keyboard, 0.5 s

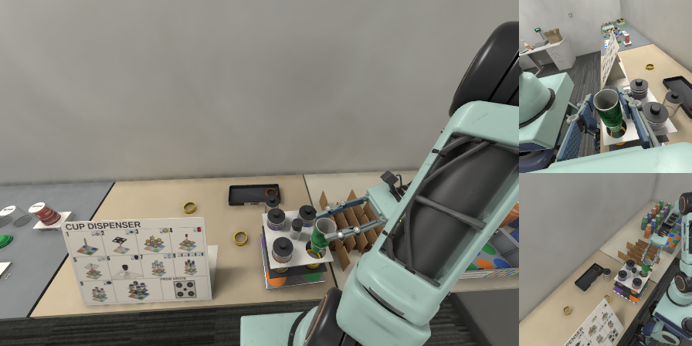R 183 464 286, -90 43 -11, -13 -1 99, 51. Base. Camera 774, 0 69 72, 100 0 0

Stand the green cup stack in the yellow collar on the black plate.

> f73 w1 x4
